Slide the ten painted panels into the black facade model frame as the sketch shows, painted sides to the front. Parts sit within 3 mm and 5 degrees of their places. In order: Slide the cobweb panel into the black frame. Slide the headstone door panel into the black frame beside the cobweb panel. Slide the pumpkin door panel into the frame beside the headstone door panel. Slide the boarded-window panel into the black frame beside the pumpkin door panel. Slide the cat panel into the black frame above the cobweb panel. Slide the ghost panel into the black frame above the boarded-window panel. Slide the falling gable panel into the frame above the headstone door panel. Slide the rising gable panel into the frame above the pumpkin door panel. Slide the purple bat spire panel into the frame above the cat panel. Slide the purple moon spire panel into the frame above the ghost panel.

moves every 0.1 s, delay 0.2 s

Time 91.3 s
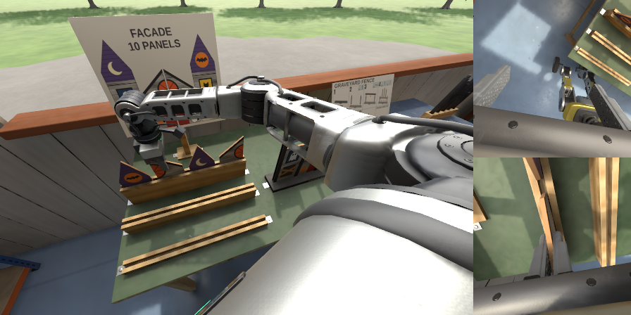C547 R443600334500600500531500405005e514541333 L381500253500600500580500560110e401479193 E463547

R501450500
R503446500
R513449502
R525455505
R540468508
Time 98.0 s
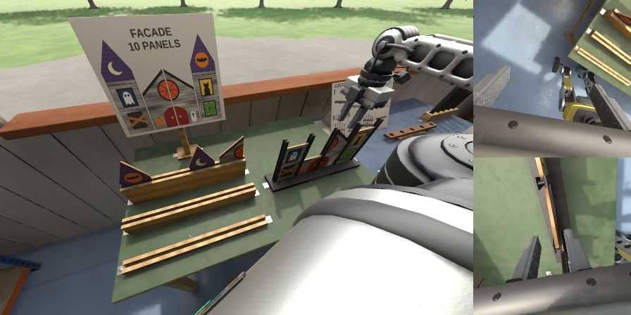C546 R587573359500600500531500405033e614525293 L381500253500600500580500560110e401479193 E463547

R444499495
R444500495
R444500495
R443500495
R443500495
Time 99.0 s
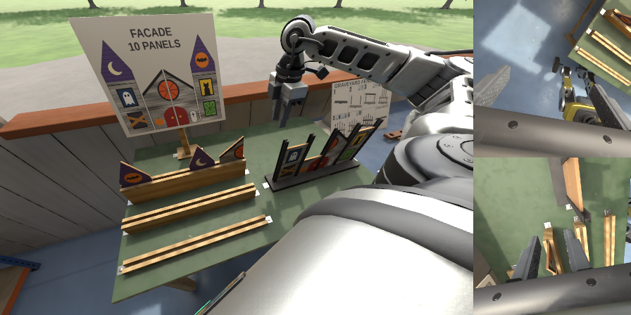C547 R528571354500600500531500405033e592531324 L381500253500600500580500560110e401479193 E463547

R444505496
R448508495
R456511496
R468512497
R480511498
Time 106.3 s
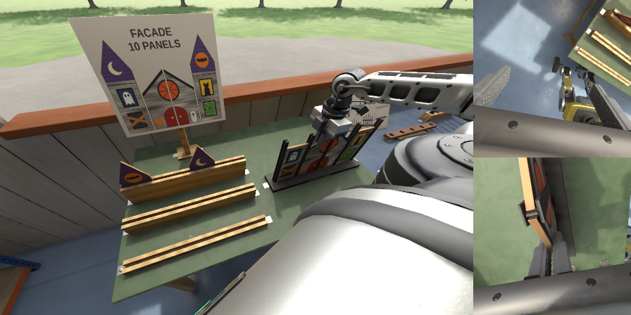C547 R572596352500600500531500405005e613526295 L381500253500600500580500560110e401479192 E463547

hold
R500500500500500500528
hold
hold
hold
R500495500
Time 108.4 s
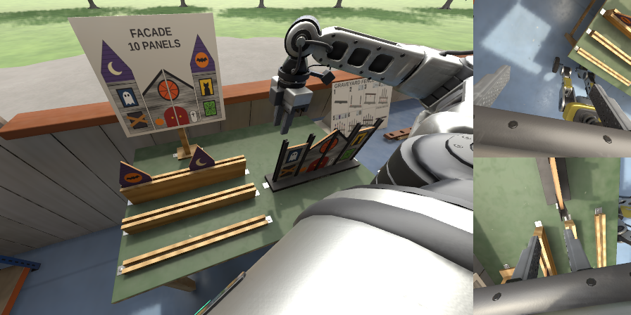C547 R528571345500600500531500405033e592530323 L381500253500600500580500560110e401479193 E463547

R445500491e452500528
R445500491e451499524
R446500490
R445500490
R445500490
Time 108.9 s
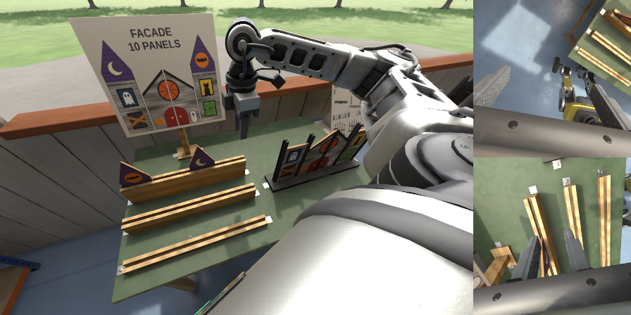C547 R499571340500600500531500405033e566530337 L381500253500600500580500560110e401479193 E463547

R445500491
R446500491
R446501490
R445501490
R445501490
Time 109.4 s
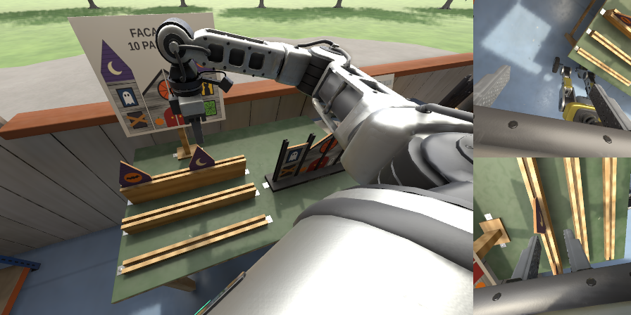C547 R470571335500600499531499405033e537530340 L381500253500600500580500560110e401479193 E463547

R446502491
R446503491
R446504491
R446505491
R449507492
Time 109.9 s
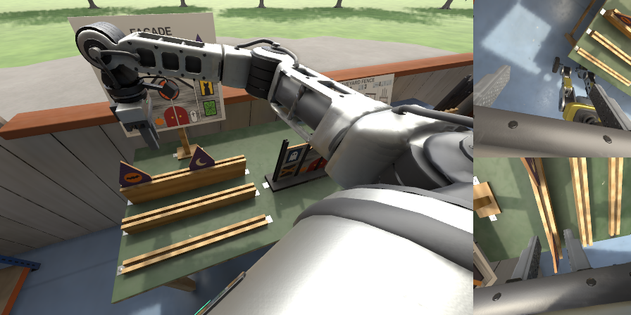C547 R441572330500600499531499405033e509528331 L381500253500600500580500560110e401479193 E463547

R456508493
R467509495
R479509498
R490507500
R496505500
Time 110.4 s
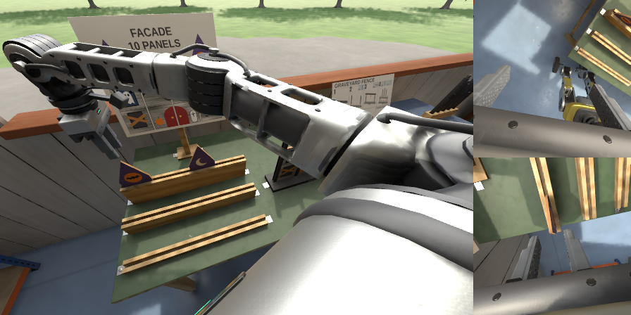C546 R418576326500600500531499405033e488528315 L381500253500600500580500560110e401479193 E463547

R499503500
hold
hold
R500510501
R500521501
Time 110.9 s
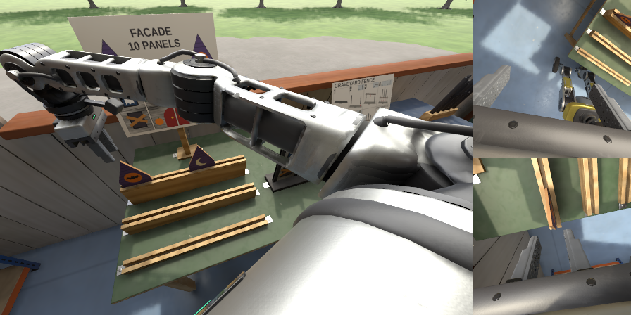C546 R417578326500600500531500405033e487528314 L381500253500600500580500560110e401479193 E463547

R500534500
R500540500
R500539500
R500532500
R500523500
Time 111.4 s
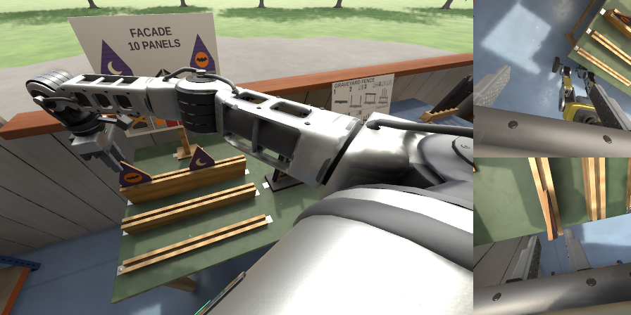C547 R417593326500600500531500405033e487537314 L381500253500600500580500560110e401479193 E463547

R500515500
R500507500
hold
hold
R500500500500500500467
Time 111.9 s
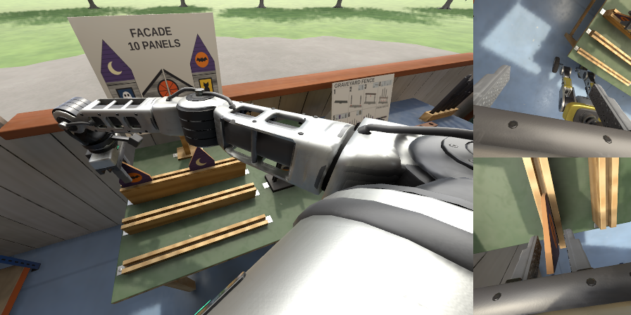C547 R417602326500600500531500405033e487540312 L381500253500600500580500560110e401479193 E463547

hold
hold
hold
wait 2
R500492500
R500482500
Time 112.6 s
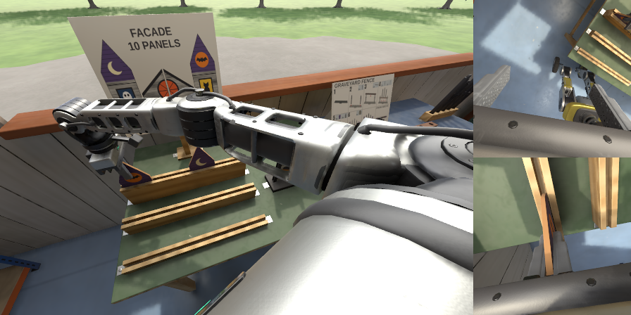C547 R417602326500600500531500405005e487540312 L381500253500600500580500560110e401479193 E463547

R500469501
R500459501
R500449500
R502445500
R513448502
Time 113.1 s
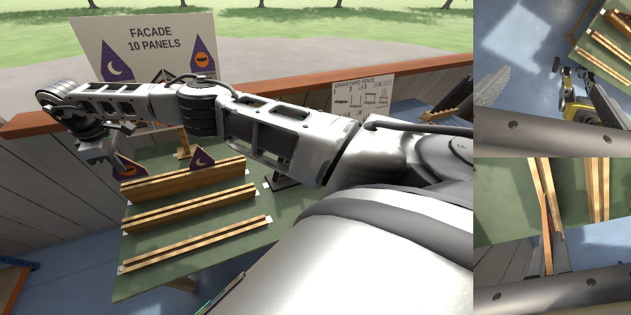C547 R417587326500600500531500405005e488531314 L381500253500600500580500560110e401479193 E463547

R526456505
R541468510
R551479511
R556487512
R556491512e554495528
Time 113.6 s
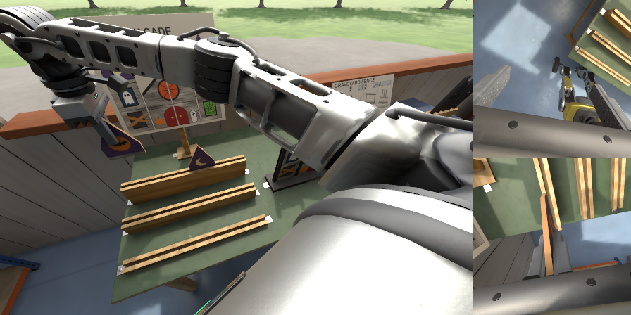C546 R429564329499600500531501405005e503523328 L381500253500600500580500560110e401479193 E463547

R557495512e556494523
R558496512
R558497512e556497513
R557498512e558495508
R557499512e557495503
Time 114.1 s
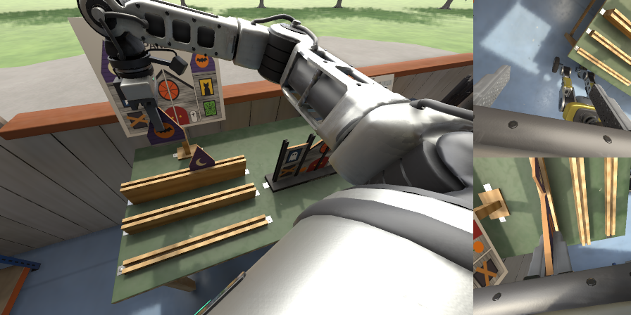C546 R459560335499600500531500405005e532521339 L381500253500600500580500560110e401479193 E463547

R558500512
R558500512
R557500512
R557501512
R557500512
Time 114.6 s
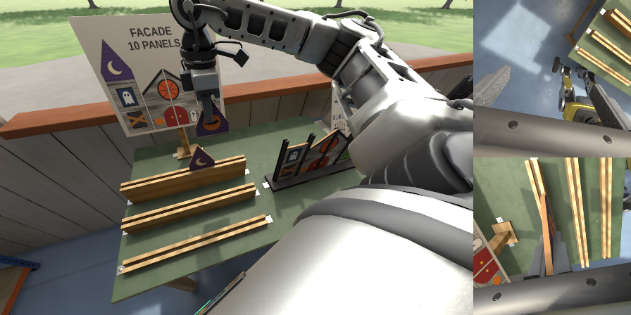C547 R489559341499600500531500405005e562521338 L381500253500600500580500560110e401479193 E463547

R557500512
R557500512
R557500512
R556500512
R556500512
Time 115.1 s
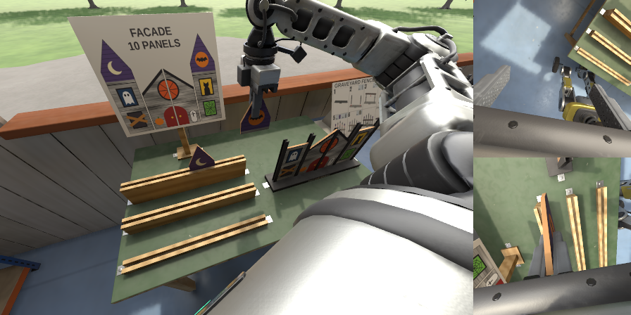C547 R520559347499600500531500405005e588525326 L381500253500600500580500560110e401479193 E463547

R557500512
R557500512
R557500512
R556500512
R556500512
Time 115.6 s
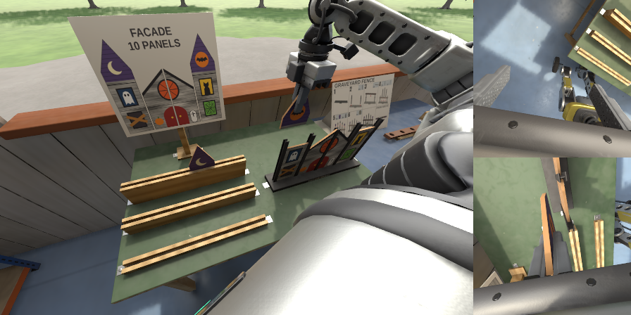C546 R550559353499600500531500405005e605528310 L381500253500600500580500560110e401479193 E463547

R557500512
R557500512
R556500512
R556500512e506493487 Le499500500
R556500512e504486489
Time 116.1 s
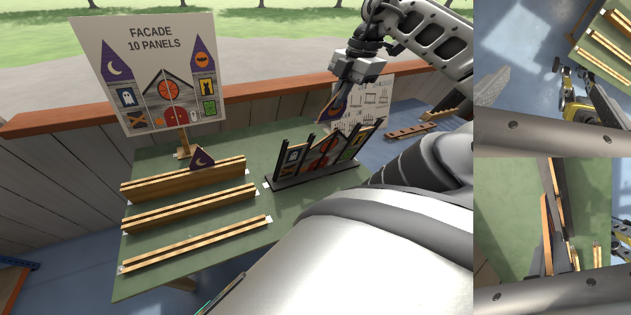C546 R580559360499600500531500405005e611529299 L381500253500600500580500560110e401479193 E463547

R556500511e502486495
R552501511
R546502511
R535504508
R523506506
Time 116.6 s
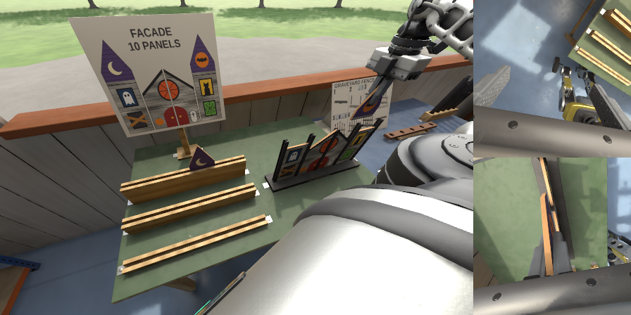C546 R609560365499600500531500405005e612524297 L381500253500600500580500560110e401479193 E463547

R511506503
R503506502
hold
hold
hold
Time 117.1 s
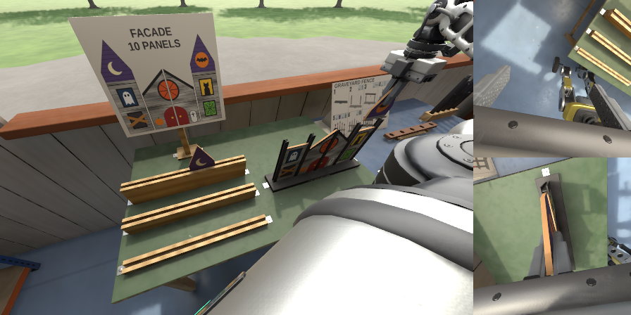C547 R618562367500600500531500405005e612524298 L381500253500600500580500560110e401479193 E463547

R499502500
R499505500
R499508500
R500511500
R500516500
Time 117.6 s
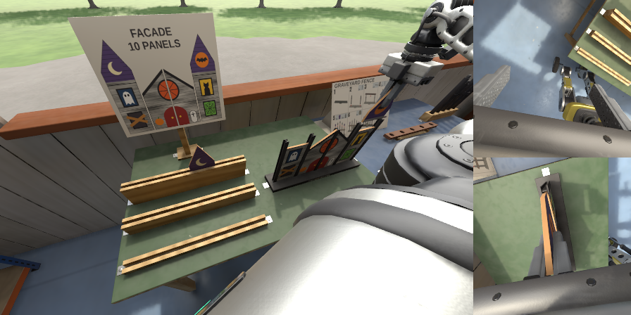C547 R618564367500600500531500405005e612524297 L381500253500600500580500560110e401479193 E463547

R500519500
R500518500
R500514500
R500507500
R500502500
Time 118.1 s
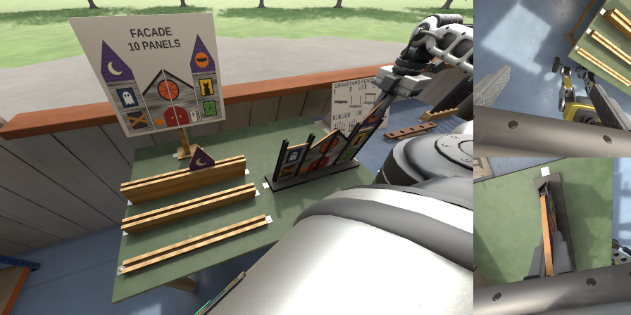C547 R618573367500600500531500405005e613524296 L381500253500600500580500560110e401479193 E463547

hold
hold
R500501500500500500528
hold
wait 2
R500494500
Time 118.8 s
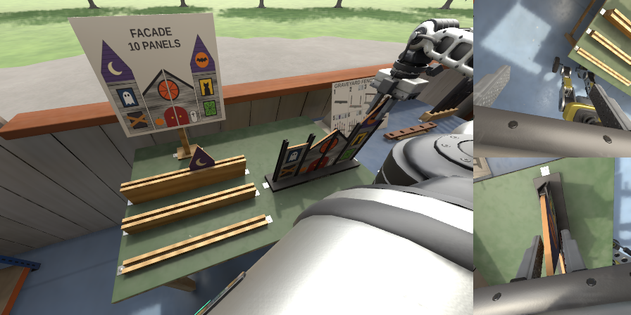C547 R618574367500600500531500405033e613524296 L381500253500600500580500560110e401479193 E463547

R499486500
R490479497e500501501
R475476492e502502496
R461480487e503500494
R451490485e503499493
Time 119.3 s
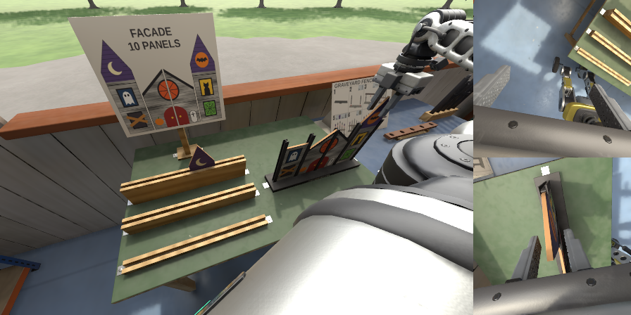C547 R615567366500600500531500405033e613524295 L381499253500600500580500560110e401479193 E463547

R446498484e502501496
R444500486e500503501
R443501488
R442501491
R442500492
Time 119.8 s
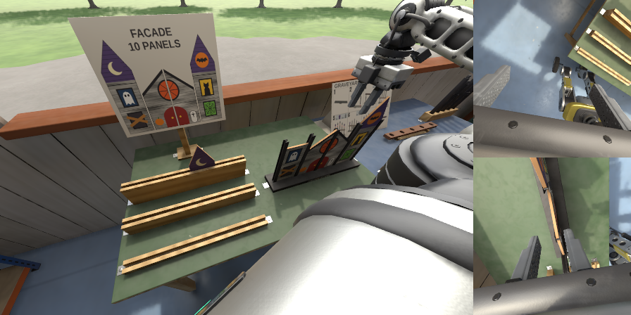C546 R588563359501600500531500405033e613525295 L381500253500600500580500560110e401479193 E463547

R443500492
R443500492
R443500492
R443500493
R443500492
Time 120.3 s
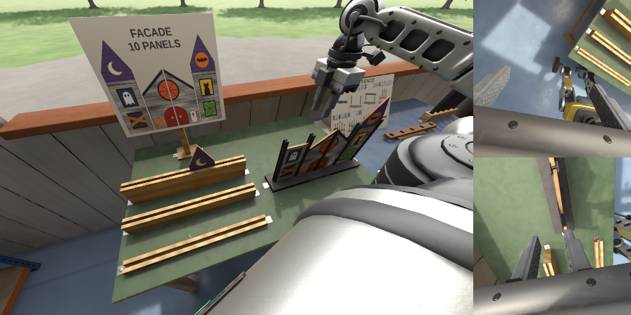C546 R558563355500600500531500405033e606526308 L381500253500600500580500560110e401479193 E463547

R443500492
R443500492
R443501493e461505534
R443501493e458504530
R443501492e453503528
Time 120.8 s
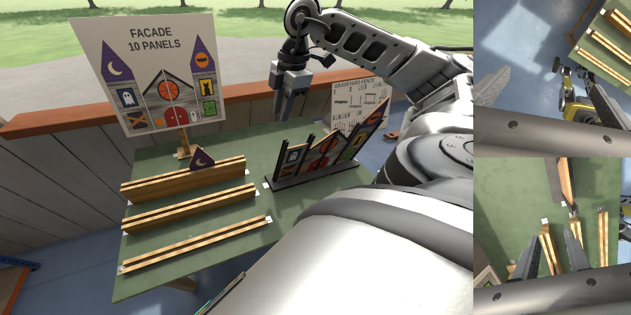C546 R527563351500600500531500405033e588530326 L381500253500600500580500560110e401479193 E463547

R443503492e452504524
R443504492e452499520
R444506492e452494516
R444508492e451495512
R445512493
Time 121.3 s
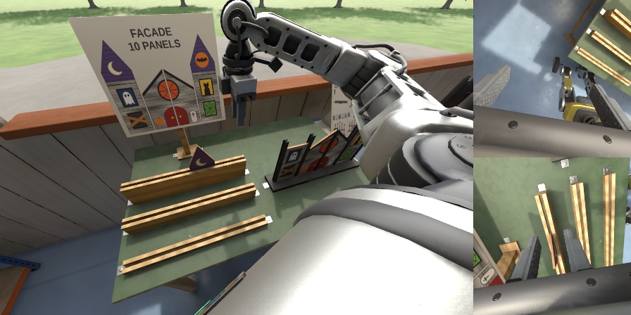C547 R497565346500600500531500405033e562530338 L381500253500600500580500560110e401479193 E463547

R450517493
R459522494
R472522496
R486518498
R495512500
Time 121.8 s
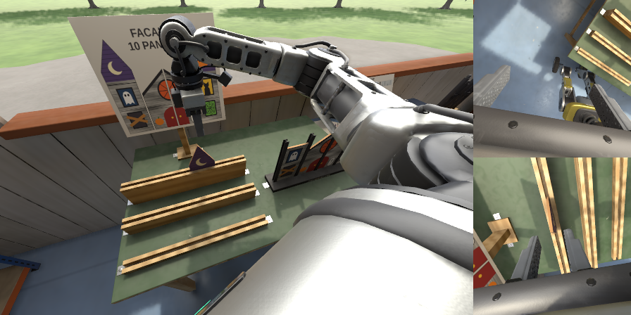C546 R471573343500600500531500405033e541532341 L381500253500600500580500560110e401479193 E463547

R499506501
R500503500
hold
R500501500
hold
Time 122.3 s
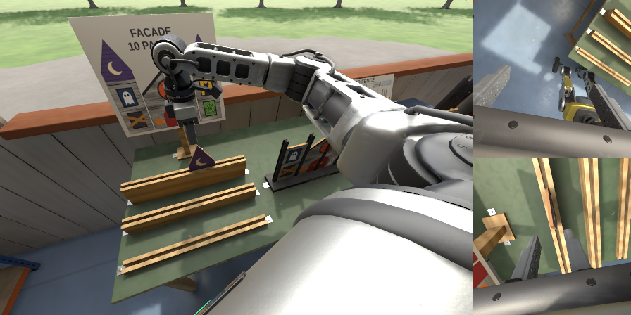C546 R469578343500600500531500405033e540534340 L381500253500600500580500560110e401479193 E463547

R500500500
R500505500
R500514500
R501527500
R500537500
R500540500
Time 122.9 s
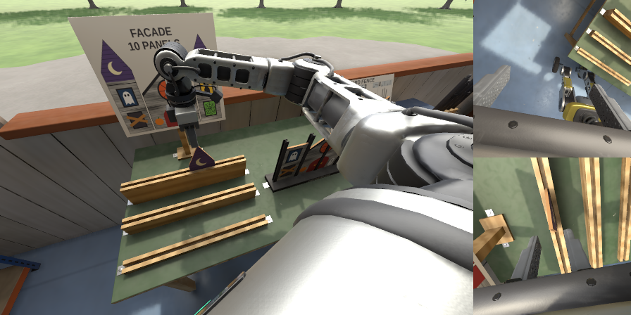C546 R469584343500600500531500405033e540537340 L381500253500600500580500560110e401479193 E463547

R500536500
R500528500
R500519500
R500510500
R500504500
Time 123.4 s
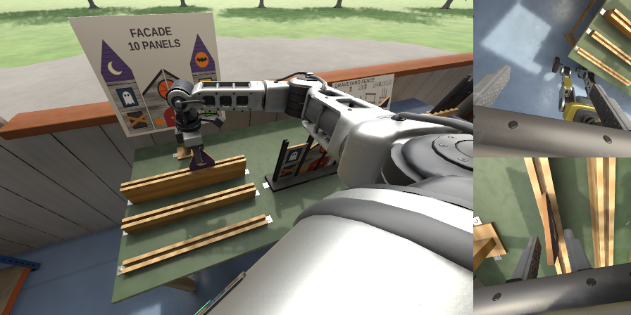C547 R469600343500600500531500405033e541544339 L381500253500600500580500560110e401479193 E463547

hold
hold
R500500500500500500467
hold
hold
hold
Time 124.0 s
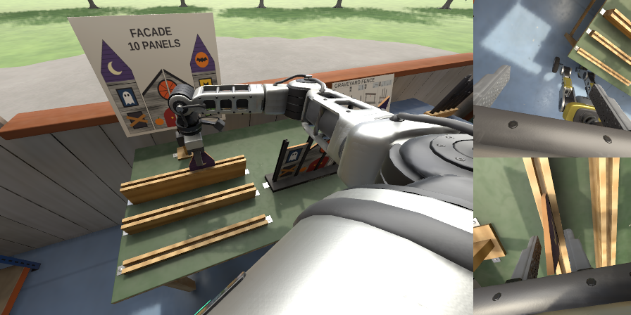C546 R469602343500600500531500405005e541544339 L381500253500600500580500560110e401479193 E463547

hold
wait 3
R500492500
R500483500
R500469500
R500459500
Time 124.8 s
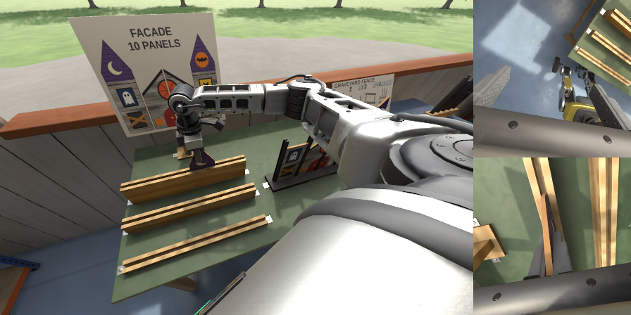C547 R469599343500600500531500405005e541543339 L381500253500600500580500560110e401479193 E463547

R500449500
R502445500
R510447500
R522453501e518473501 Le500500499
R538465501e536474499
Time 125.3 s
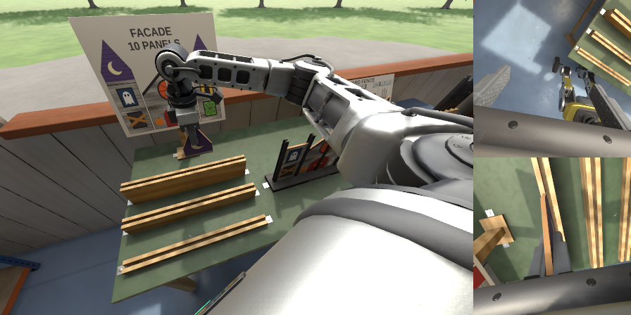C547 R470575343500600500531500405005e541532341 L381500253500600500580500560110e401479193 E463547

R550477501
R556486502
R557490502
R557495502
R557497502
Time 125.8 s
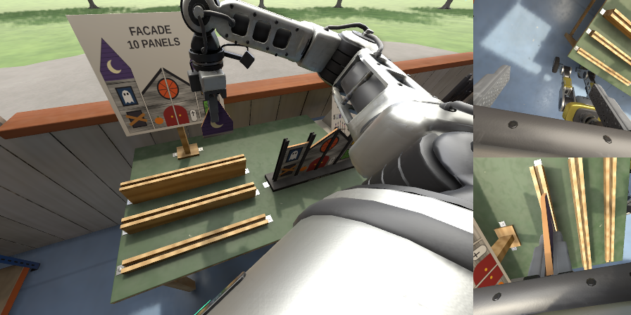C547 R493560344499600500531500405005e565525338 L381499253500600500580500560110e401479193 E463547

R558498502
R558499502
R558500502e547500467
R557500502
R553501501
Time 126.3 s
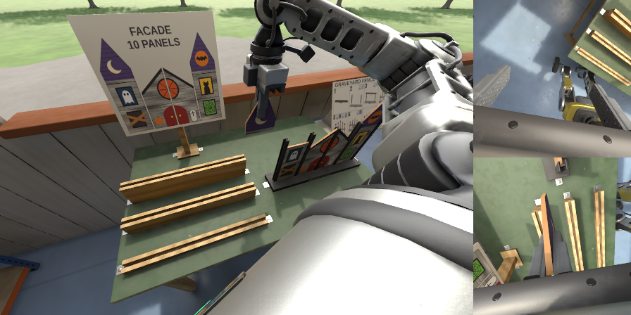C547 R523558344499600500531500405005e591526324 L381499253500600500580500560110e401478193 E463547

R547502501
R536504502
R525505501
R512506501
R503506500
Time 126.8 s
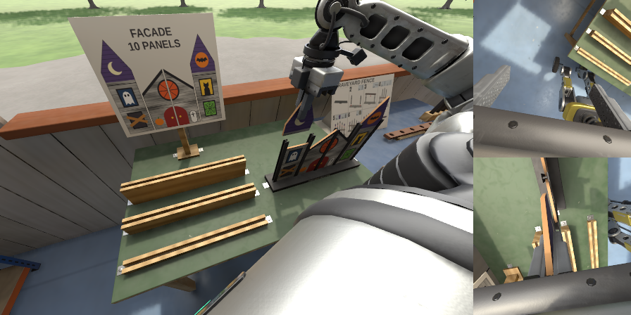C546 R547561345499600500531500405005e606528308 L381500253500600500580500560110e401479193 E463547

hold
R500501500
hold
hold
R500502500
R500505500
